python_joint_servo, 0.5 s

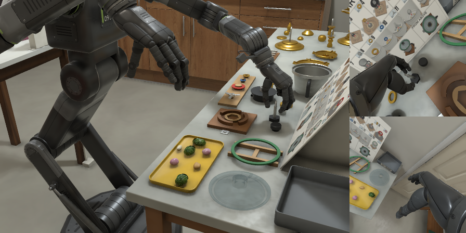R joints 51 76 -25 117 -107 86 -148, 424 -379 320, 0 0 -100, 100 0 0, 96, tips 15 -12 123, 21 106 124, 4 106 125, -13 107 122, -28 104 102. L joints 56 34 -69 86 40 -57 39, 566 141 50, 0 0 -100, -97 26 0, 35, tips 15 -21 124, 24 -71 125, 6 -71 125, -10 -40 66, -22 -39 60. Torso joints 338. Base. Camera 766 -984 584, -40 80 -46, 90 44 -3
right.servo_j([0.889, 1.327, -0.439, 2.047, -1.873, 1.506, -2.577])
right.gripper.move(0.096)
right.move_thumb(0.015, -0.012, 0.123)
right.move_index(0.021, 0.106, 0.124)
right.move_middle(0.004, 0.106, 0.125)
right.move_ring(-0.013, 0.107, 0.122)
right.move_little(-0.028, 0.104, 0.102)
left.servo_j([0.977, 0.600, -1.197, 1.503, 0.702, -1.003, 0.674])
left.gripper.move(0.035)
left.move_thumb(0.015, -0.021, 0.124)
left.move_index(0.024, -0.071, 0.125)
left.move_middle(0.006, -0.071, 0.125)
left.move_ring(-0.010, -0.040, 0.066)
left.move_little(-0.022, -0.039, 0.060)
torso.move(0.338)
base.move(0.000, 0.000, 0.000)

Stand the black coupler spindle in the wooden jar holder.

left.servo_j([0.942, 0.586, -1.204, 1.465, 0.671, -0.956, 0.674])
left.gripper.move(0.020)
left.move_thumb(0.015, -0.029, 0.124)
left.move_index(0.024, -0.062, 0.126)
left.move_middle(0.006, -0.062, 0.125)
left.move_ring(-0.010, -0.040, 0.065)
left.move_little(-0.021, -0.039, 0.060)
